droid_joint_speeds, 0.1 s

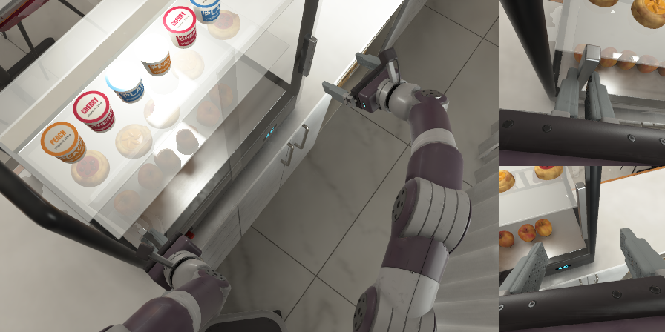R joints 26 56 2 67 78 48 62, 696 -325 1324, 74 44 -51, 56 -82 10, 94. L joints -41 3 42 118 98 -50 158, 383 133 1280, 57 51 -64, 68 -73 2, 14. Torso joints 998. Camera 213 -49 2139, 33 -4 -94, -12 -99 0

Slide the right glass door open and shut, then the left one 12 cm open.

[0.00, -0.02, 0.01, 0.02, 0.01, 0.00, -0.01, 0.00, -0.05, 0.54, -0.29, -0.61, 0.33, -0.07, -0.45, 1.00, 0.000]
